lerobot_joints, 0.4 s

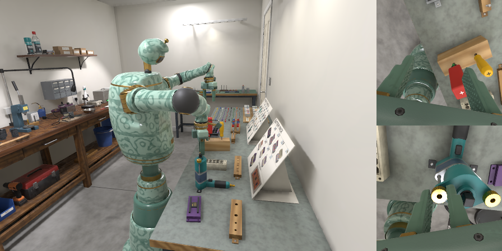R joints 103 39 -114 130 108 -85 100, 326 -147 169, 0 -1 -100, 26 -96 1, 21. L joints 106 85 -85 121 148 -131 -42, 335 406 325, 0 0 -100, 81 -59 0, 68. Torso joints 423. Base. Camera 419 -1145 613, -15 94 -29, 99 14 -4
{"right_j1.pos": 102.7, "right_j2.pos": 38.9, "right_j3.pos": -114.3, "right_j4.pos": 130.4, "right_j5.pos": 107.6, "right_j6.pos": -85.1, "right_j7.pos": 100.4, "right_grip.pos": 19, "left_j1.pos": 106.1, "left_j2.pos": 85.5, "left_j3.pos": -85.2, "left_j4.pos": 121.0, "left_j5.pos": 147.7, "left_j6.pos": -131.0, "left_j7.pos": -41.8, "left_grip.pos": 62, "t1.pos": 423.1, "forward.pos": 0.0, "left.pos": 0.0, "turn_left.pos": 0.0}

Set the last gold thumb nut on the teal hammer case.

{"right_j1.pos": 107.0, "right_j2.pos": 37.0, "right_j3.pos": -118.9, "right_j4.pos": 130.3, "right_j5.pos": 107.5, "right_j6.pos": -80.1, "right_j7.pos": 151.9, "right_grip.pos": 0, "left_j1.pos": 106.4, "left_j2.pos": 85.4, "left_j3.pos": -85.1, "left_j4.pos": 120.8, "left_j5.pos": 148.3, "left_j6.pos": -131.5, "left_j7.pos": -41.6, "left_grip.pos": 62, "t1.pos": 421.0, "forward.pos": 0.0, "left.pos": 0.0, "turn_left.pos": 0.0}
